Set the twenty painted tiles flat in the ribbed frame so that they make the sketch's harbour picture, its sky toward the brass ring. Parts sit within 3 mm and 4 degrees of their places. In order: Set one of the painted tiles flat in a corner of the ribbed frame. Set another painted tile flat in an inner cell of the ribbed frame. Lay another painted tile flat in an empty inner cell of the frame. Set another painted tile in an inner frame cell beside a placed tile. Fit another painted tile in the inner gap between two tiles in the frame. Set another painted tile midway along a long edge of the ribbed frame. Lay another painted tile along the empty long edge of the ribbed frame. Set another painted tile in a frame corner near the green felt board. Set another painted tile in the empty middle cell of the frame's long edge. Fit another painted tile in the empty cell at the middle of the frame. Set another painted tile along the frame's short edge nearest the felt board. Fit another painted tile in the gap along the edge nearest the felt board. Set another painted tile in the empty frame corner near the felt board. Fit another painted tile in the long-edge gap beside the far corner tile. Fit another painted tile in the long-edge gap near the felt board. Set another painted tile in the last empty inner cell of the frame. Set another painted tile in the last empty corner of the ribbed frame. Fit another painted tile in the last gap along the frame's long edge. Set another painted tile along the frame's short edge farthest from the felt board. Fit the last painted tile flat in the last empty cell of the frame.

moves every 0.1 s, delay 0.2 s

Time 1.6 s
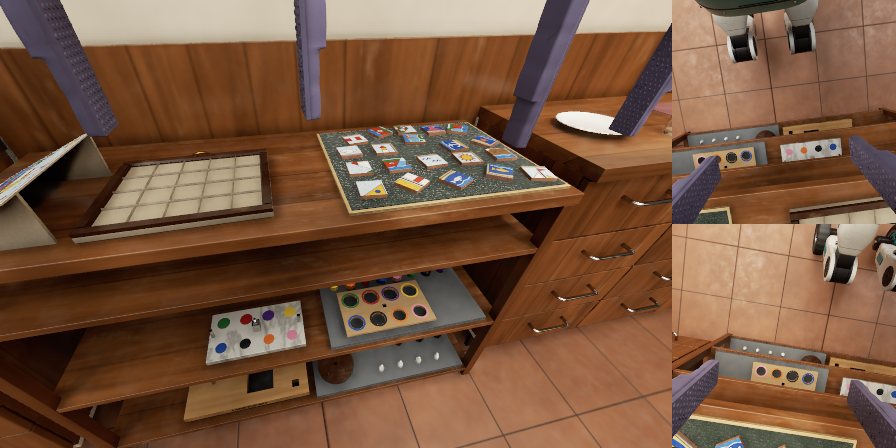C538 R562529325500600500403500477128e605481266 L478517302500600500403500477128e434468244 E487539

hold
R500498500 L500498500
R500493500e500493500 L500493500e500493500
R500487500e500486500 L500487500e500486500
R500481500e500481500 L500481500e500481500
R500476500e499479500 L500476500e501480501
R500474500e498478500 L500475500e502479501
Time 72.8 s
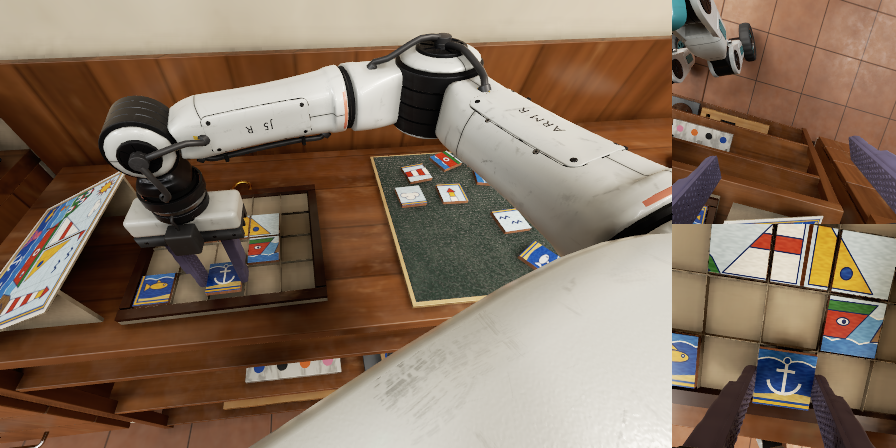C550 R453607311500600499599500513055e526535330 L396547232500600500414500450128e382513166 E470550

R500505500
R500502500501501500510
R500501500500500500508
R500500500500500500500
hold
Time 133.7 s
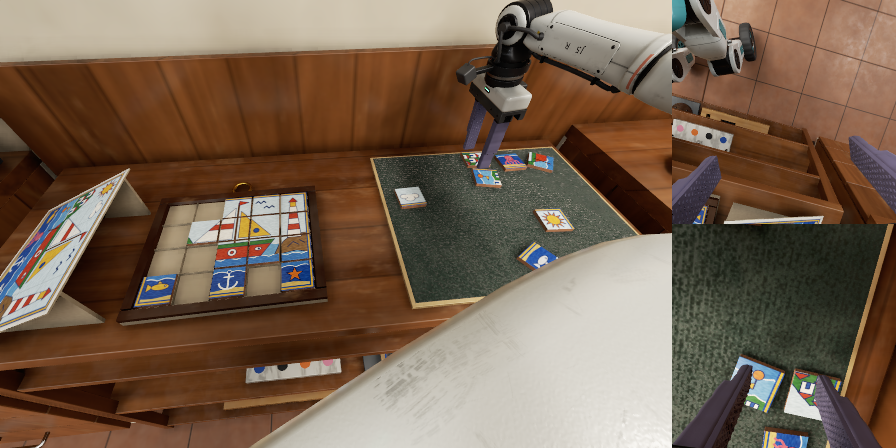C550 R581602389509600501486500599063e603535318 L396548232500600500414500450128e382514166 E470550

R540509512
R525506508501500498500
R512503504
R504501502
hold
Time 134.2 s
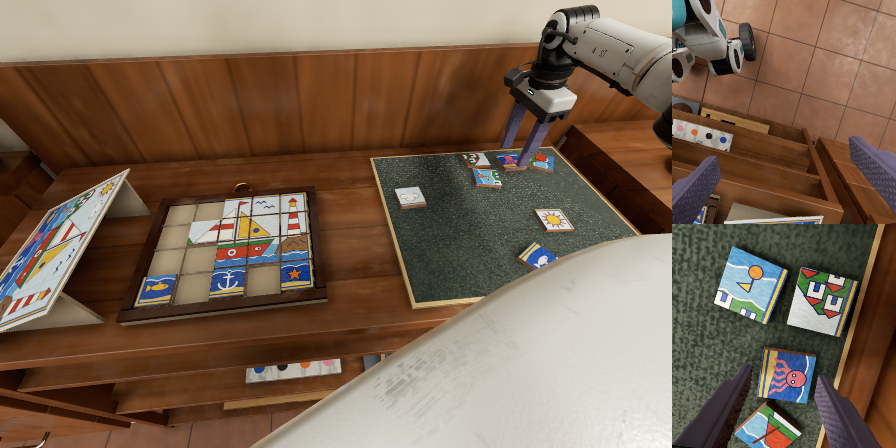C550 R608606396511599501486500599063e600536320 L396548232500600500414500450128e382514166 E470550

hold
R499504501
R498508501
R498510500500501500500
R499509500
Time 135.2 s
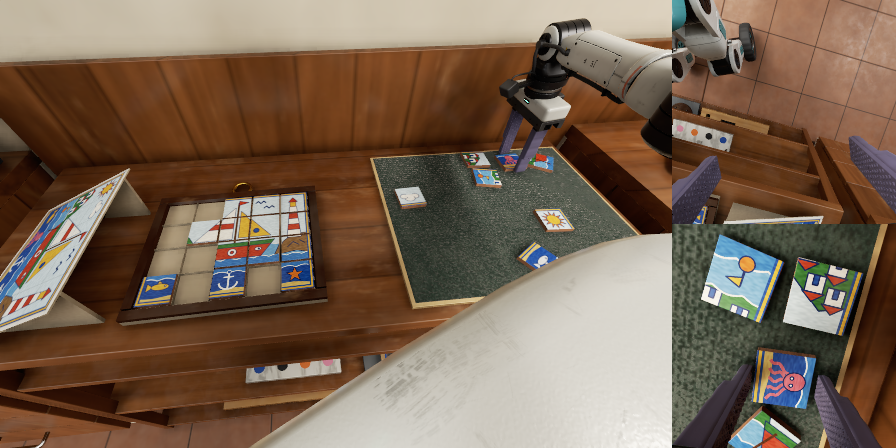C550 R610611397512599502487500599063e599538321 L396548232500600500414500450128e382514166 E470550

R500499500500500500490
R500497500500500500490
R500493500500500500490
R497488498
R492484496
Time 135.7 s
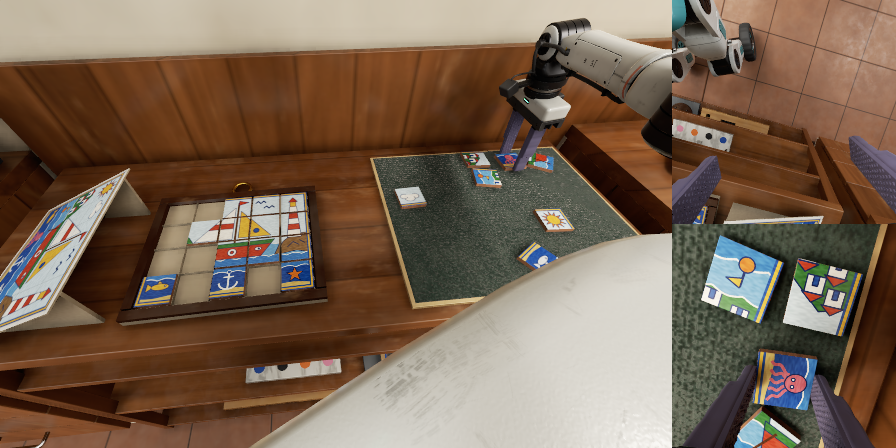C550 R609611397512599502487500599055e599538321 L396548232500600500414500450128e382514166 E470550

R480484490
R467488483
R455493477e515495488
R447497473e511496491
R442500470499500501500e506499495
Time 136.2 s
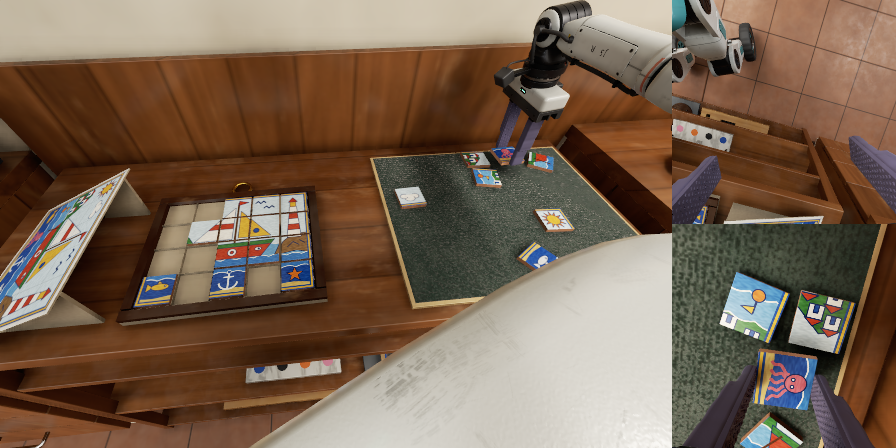C550 R601604393513599502487499599055e604535317 L396548232500600500414500450128e382514166 E470550

R441501470
R441501470
R441500470
R441500470
R441500470e483498515
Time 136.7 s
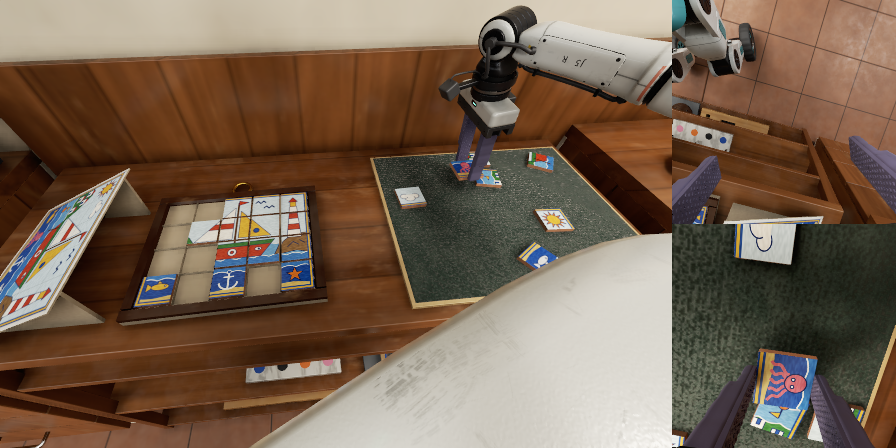C550 R571603377513599503487499599055e607535315 L396548232500600500414500450128e382514166 E470550

R441501470e478497517
R442500471
R442500470
R442500470
R442500471
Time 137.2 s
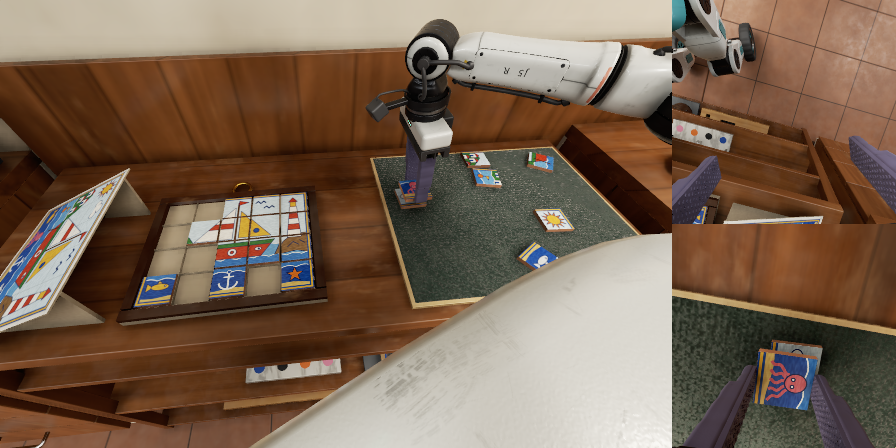C550 R539603361513599502487500599055e596535323 L396548232500600500414500450128e382514166 E470550

R442500471
R442500471e452499515
R443500470e449497512
R442500471
R442500471
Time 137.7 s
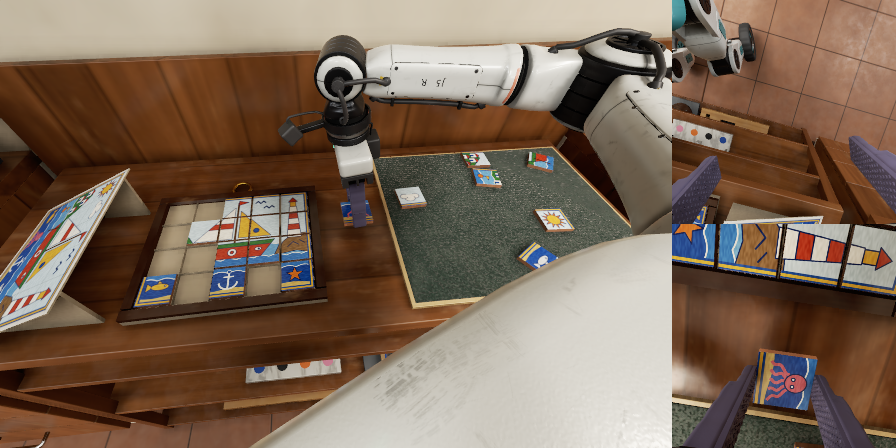C550 R507603345513599502487500599055e573535333 L396547232500600500414500450128e382514166 E470550

R442499471
R443500471
R442500471
R442501471
R443503471
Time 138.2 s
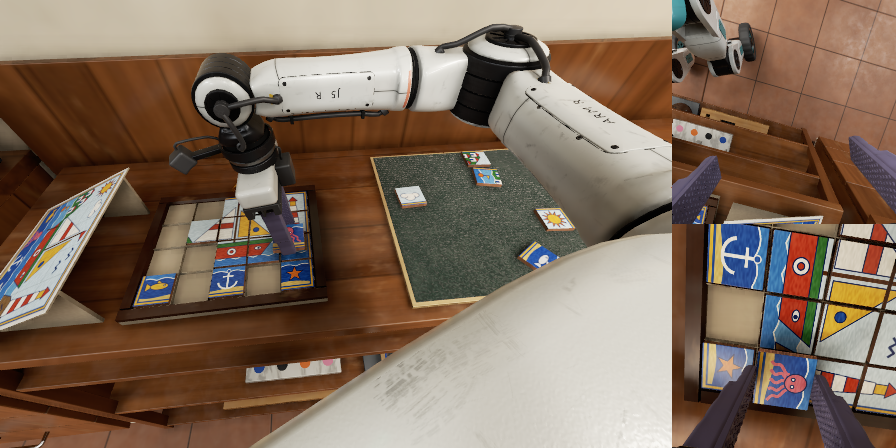C550 R475603328513599502487500599055e541535334 L396547232500600500414500450128e382513166 E470550

R445505471
R451506475
R461506481
R476504489
R488502495
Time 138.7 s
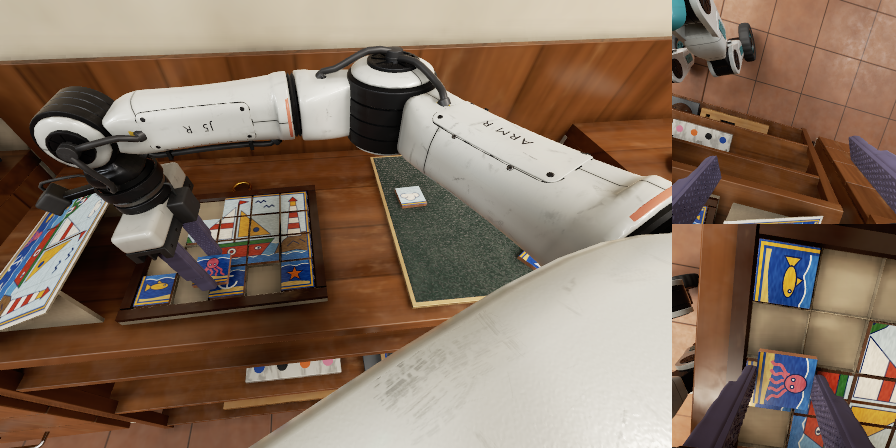C550 R445605313513599501487500599055e511536322 L396547232500600500414500450128e382513166 E470550

hold
R499500500
hold
hold
R500503500500501500500
R500506500
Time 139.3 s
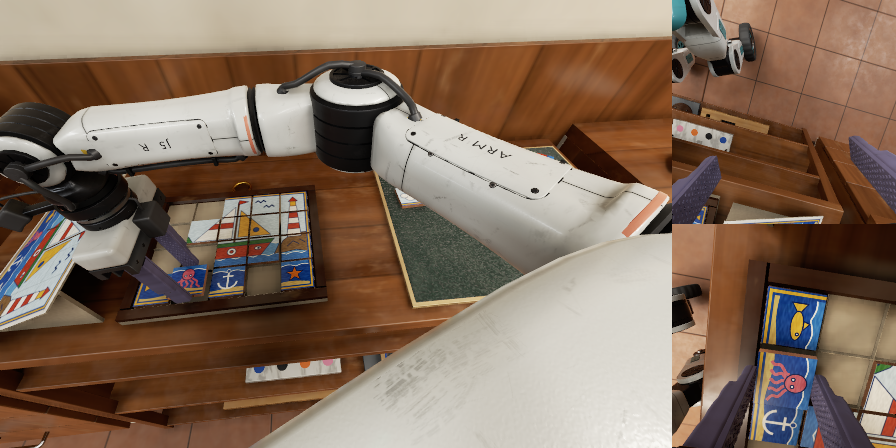C550 R438606309512599502487500599055e505537317 L396547232500600500414500450128e382513166 E470550

R500507500
R500505500
R500503500
R500502500500500500510
R500501500500500500508
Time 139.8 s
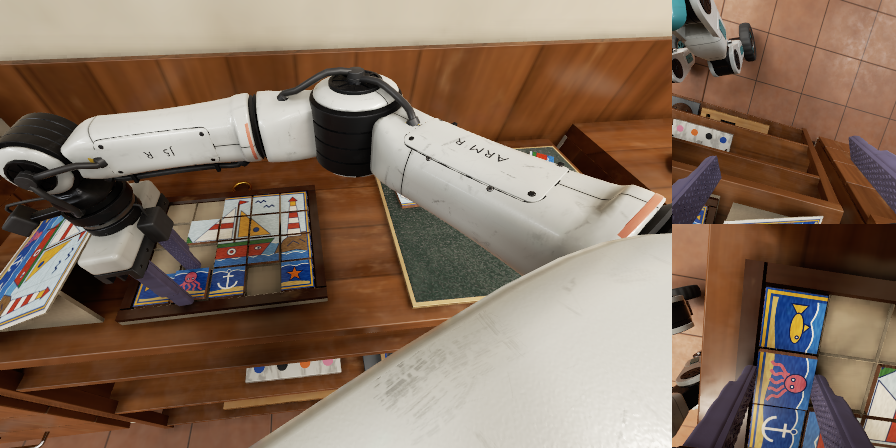C550 R438608309512599502488500599055e505538317 L396547232500600500414500450128e382513166 E470550

hold
hold
hold
hold
hold
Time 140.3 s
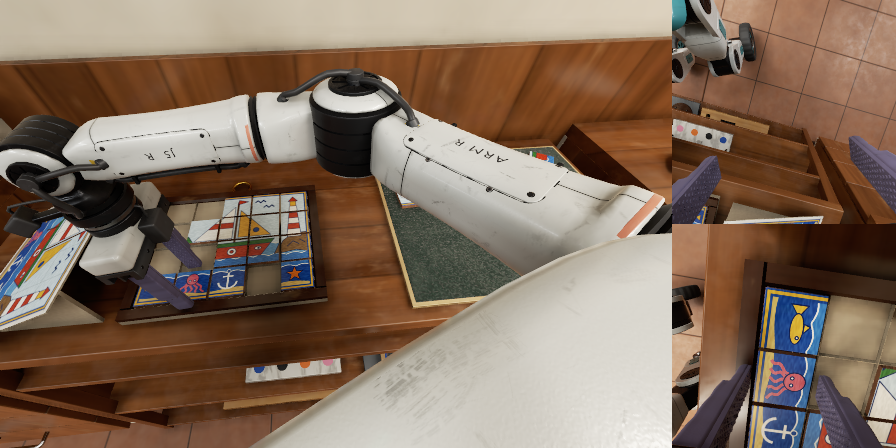C550 R438609309512599502487500599063e505538317 L396547232500600500414500450128e382513166 E470550

R501497500
R502494502
R508489507500502500500
R517486513500504500500
R529487522501506501500
R541490529501508501500
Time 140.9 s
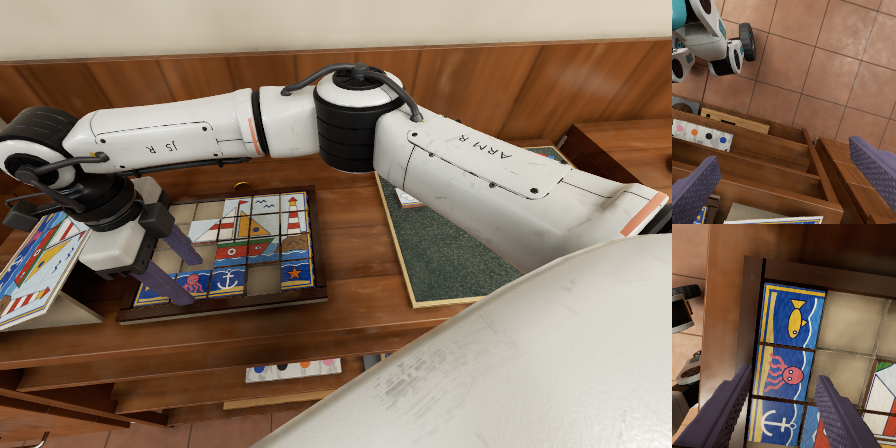C550 R439607310512599502488500599063e506537318 L396547232500600500414500450128e382513166 E470550

R549494532500509501500
R554497531500510501500
R556499529501510501500
R557500526501510501500
R559501523500510500500
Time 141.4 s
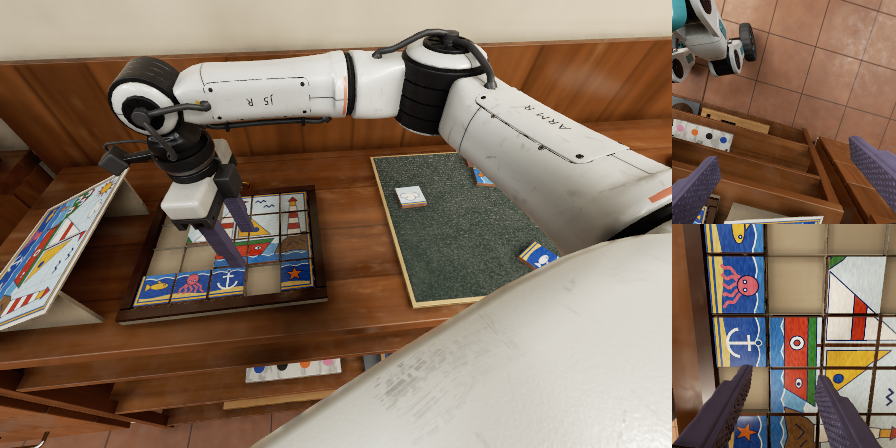C550 R459602324510599501502498600063e531535331 L396547232500600500414500450128e382514166 E470550

R560501521500510500500
R561500518500510500500
R562500514501511501500
R563500511501511501500
R563500508500511500500
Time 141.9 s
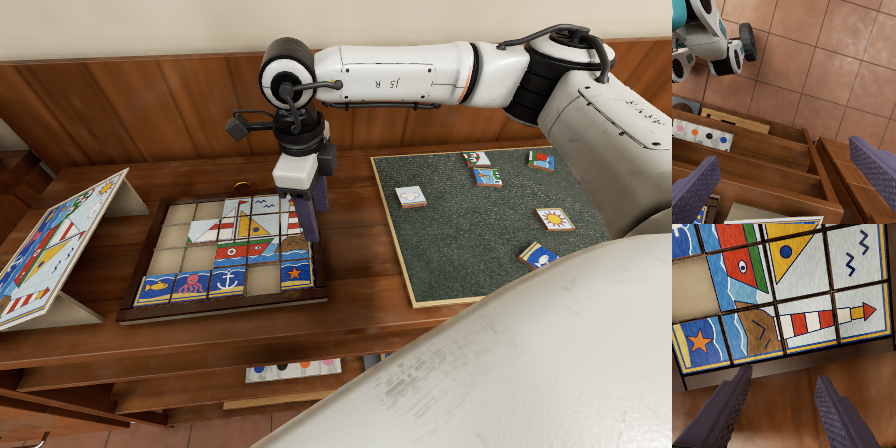C550 R491602337507600501521497598063e565535334 L396547232500600500414500450128e382514166 E470550

R563500505500511500500e558496474
R563500502500511501500
R563500499500511501500
R564501496500511500500
R563500492500511500500
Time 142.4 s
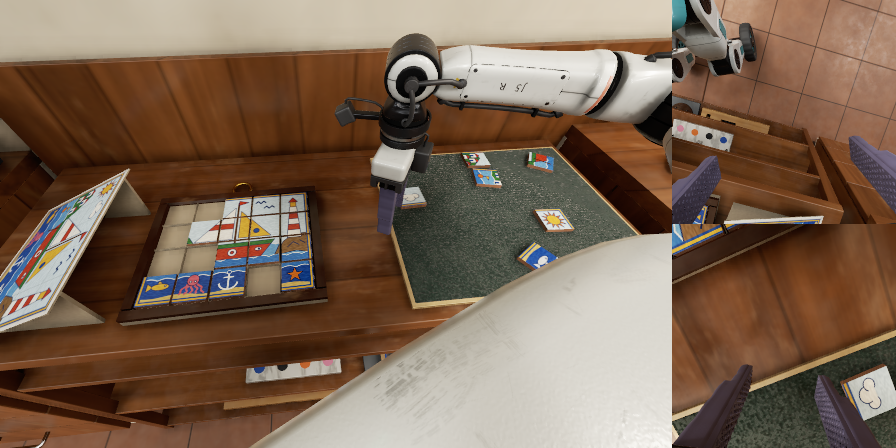C550 R529602342505600501543497590063e599535321 L396548232500600500414500450128e382514166 E470550

R563500489500512501500
R562501486500513501500
R561502483500513501500e531498441
R559505479499512501500
R556508477499512501500
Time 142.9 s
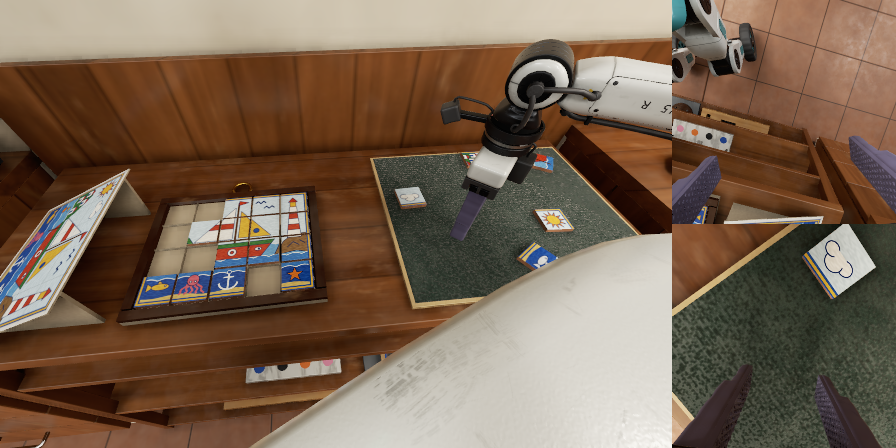C550 R560602338502600501560498580063e624533293 L396548232500600500414500450128e382514166 E470550

R549509477500512500500
R539509481500510500500e506500457
R524506488500506500500e502502474
R511503494500503500500
R504501497
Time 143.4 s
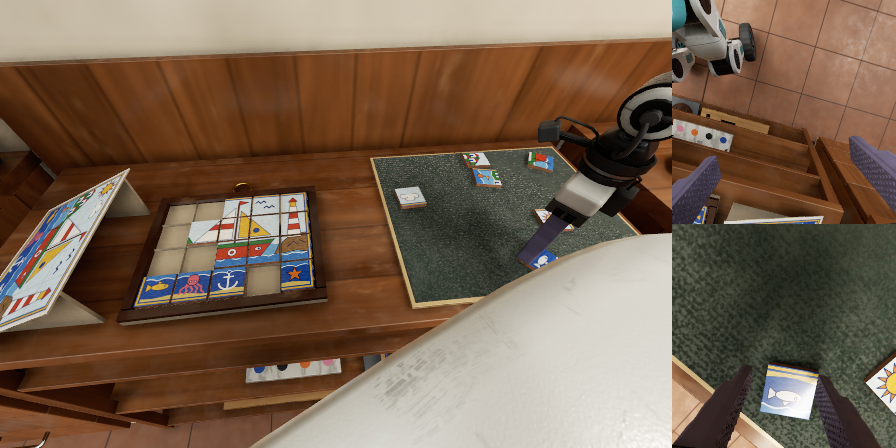C550 R591606326500600500577500564063e632532263 L396548232500600500414500450128e382514166 E470550

hold
hold
R501505500
R501509500499500500500
R501510501
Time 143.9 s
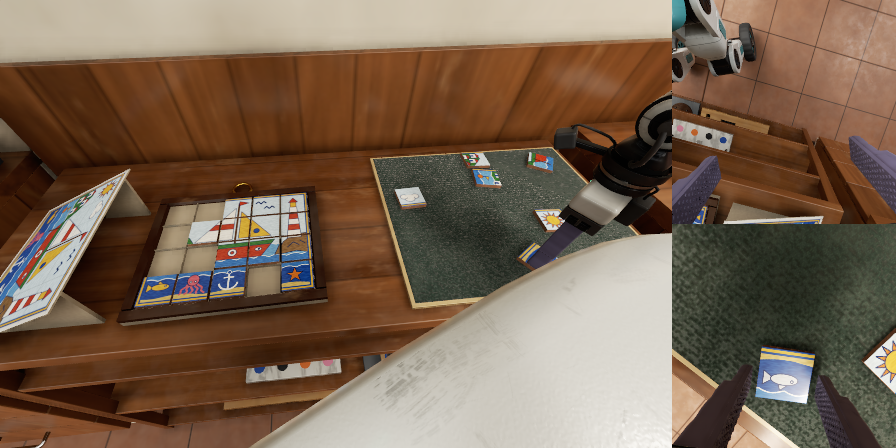C550 R594607324500600500579500561063e632532259 L396548232500600500414500450128e382514166 E470550

R501509501
R500506500
R500502500500500500460
R500500500500500500460
R500500500500500500460
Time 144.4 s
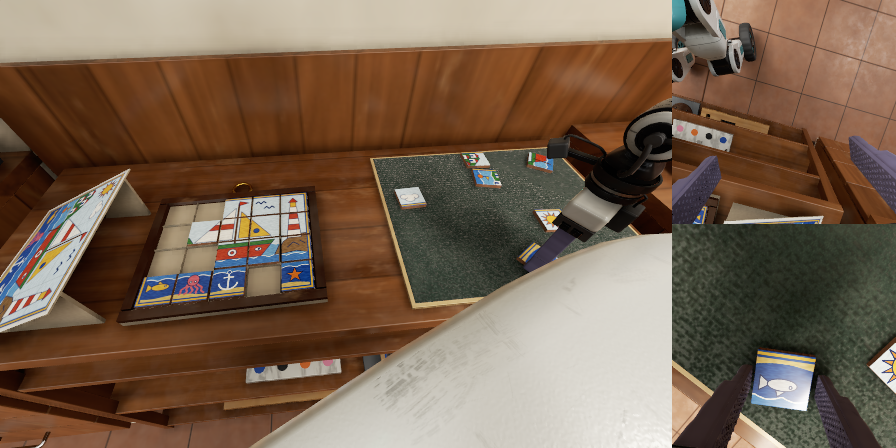C550 R595612324500600499579500562063e632532260 L396548232500600500414500450128e382514166 E470550

hold
R500500500500500500490
R500500500500500500490
R500500500500500500490
R500497500
R500493500
R497488501500498500500
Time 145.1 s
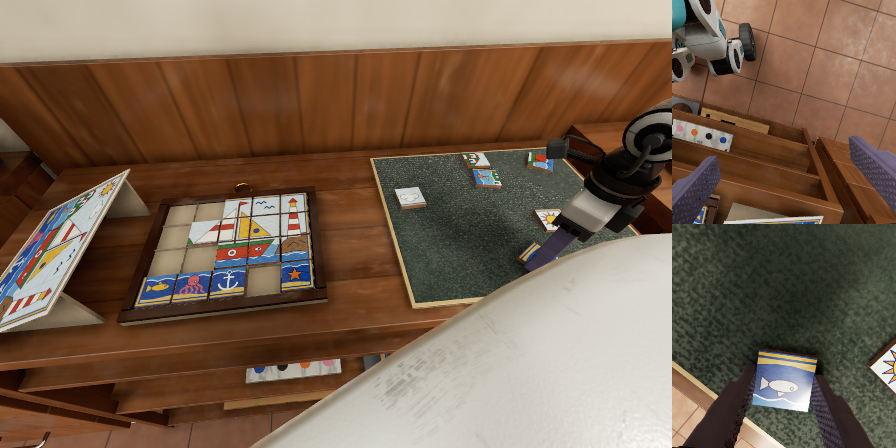C550 R595612324500600499579501562055e632532261 L396548232500600500414500450128e382514166 E470550

R492484504500494500500
R480485510500486500500
R466488516500477500500
R453493520500469499500e493505549
R444498520500464500500e486507558
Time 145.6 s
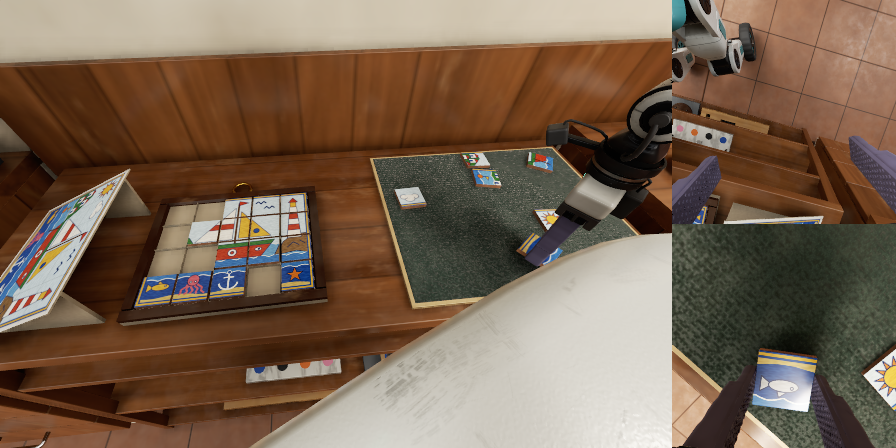C550 R592606325500600500575500567055e632532264 L396548232500600500414500450128e382514166 E470550

R439499518500462500500
R438500515500462501500
R437500511500463501500
R436500507500464501500
R435500503501464501500
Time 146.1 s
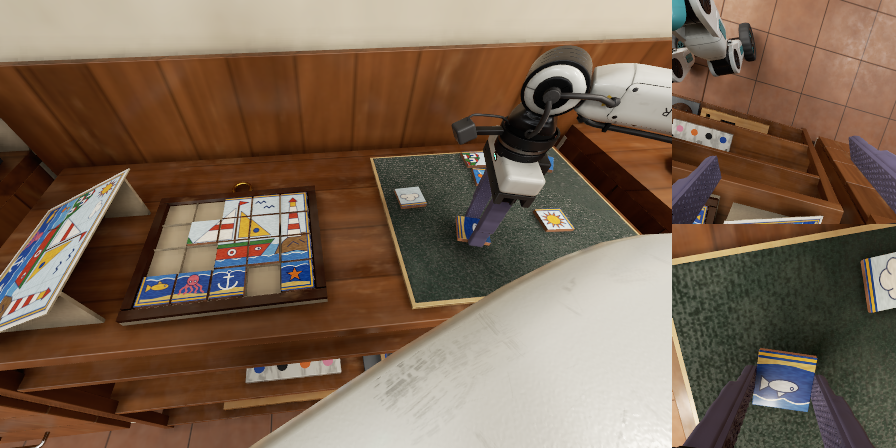C550 R561603336501600499513500599055e623534295 L396547232500600500414500450128e382514166 E470550

R435500499501465501500e453501546
R436500495500465501500
R436499492500465501500
R437500487500466501500
R438500484500466501500
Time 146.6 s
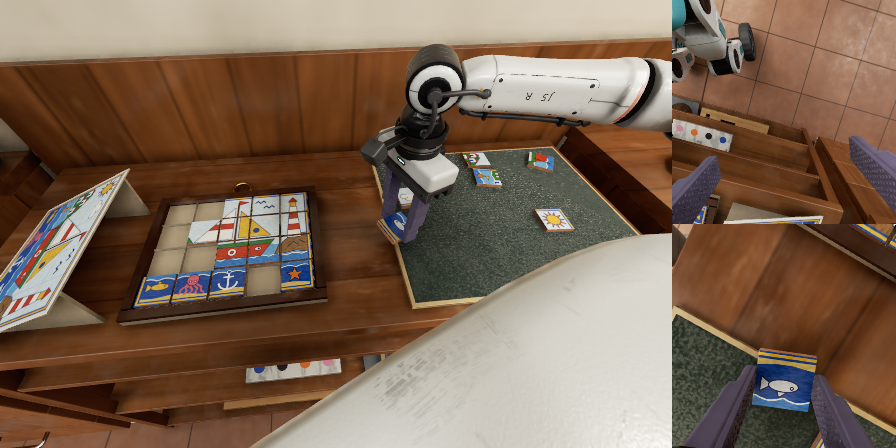C550 R525603337501600500448500585055e598535322 L396547232500600500414500450128e382514166 E470550

R439500480500466501500
R440501477500467501500e441498514
R441503473500467501500
R445504471500467501500
R454505472500472501500
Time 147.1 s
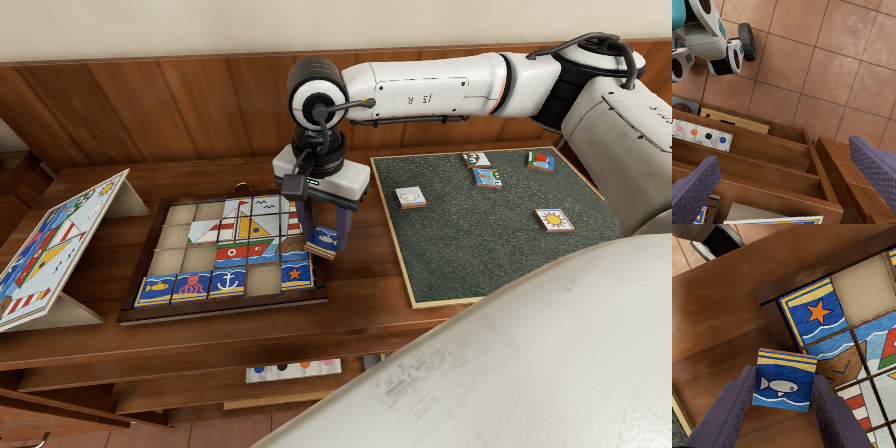C550 R495604328501600500409501542055e566536334 L396547232500600500414500450128e382514166 E470550

R464505476500478501500
R477504485500486501500
R489502493500493500500
R497501498500497500500
hold
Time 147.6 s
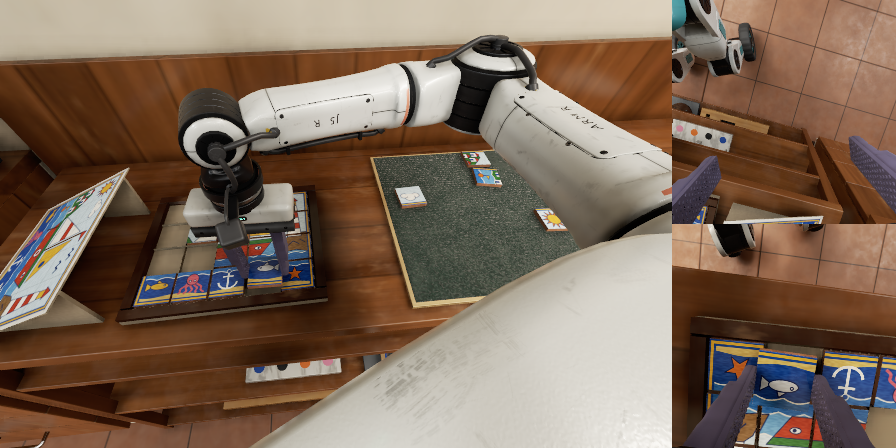C550 R469606314500600500401500490055e541537334 L396547232500600500414500450128e382513166 E470550

R500500500
hold
hold
R500502500
R500505500
R499506500
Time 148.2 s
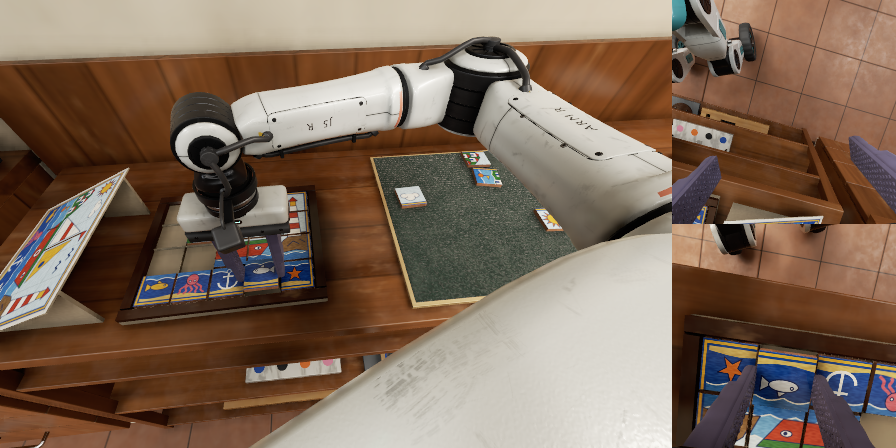C550 R468606313500600500401500487055e540537334 L396547232500600500414500450128e382514166 E470550

R499505500
R500503500
R500502500500501500510
R500501500500501500508
hold
